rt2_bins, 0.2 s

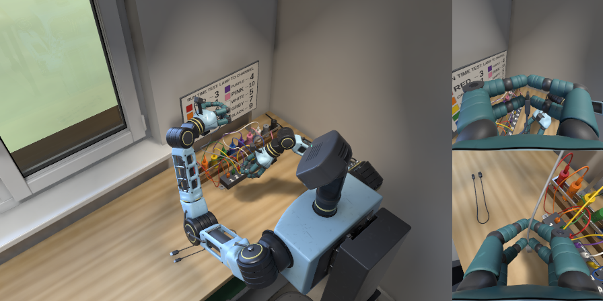R 478 -99 158, 34 59 -73, 85 -52 -2, 0, tips 19 -5 131, 19 6 132, -19 8 132, -19 -8 132. L 540 -35 488, 23 -97 -9, -95 -25 21, 0, tips 19 6 108, 19 -7 108, -19 -10 110, -19 11 109. Base. Camera -267 610 1294, 55 -45 -70, -64 -77 -2

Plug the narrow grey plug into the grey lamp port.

0 146 89 135 141 120 82 255 128 128 128 128 128 128 128 128 128 128 128 128 151 102 123 129 116 154 255 128 128 128 128 128 128 128 128 128 128 128 128 128 128 128
